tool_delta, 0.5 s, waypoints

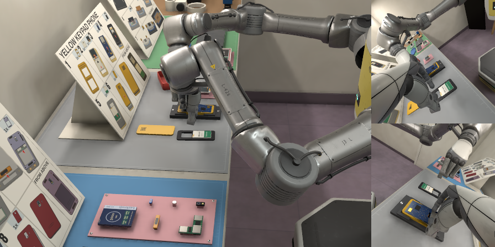R -17 707 1234, 11 99 -2, -13 0 -99, 7, tips 17 33 122, 18 67 123, 7 47 76, -11 44 68. L -4 664 1083, 0 100 0, -12 0 -99, 5, tips 17 -35 122, 19 -67 124, 7 -47 80, -11 -44 71. Base. Camera 740, -2 53 85, 100 4 0

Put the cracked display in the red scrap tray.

R503500479500500500493t501511497i502489496m500501496r500501495 L500500500500500500501t500501500i500500500m500500500r500500500 B500500500
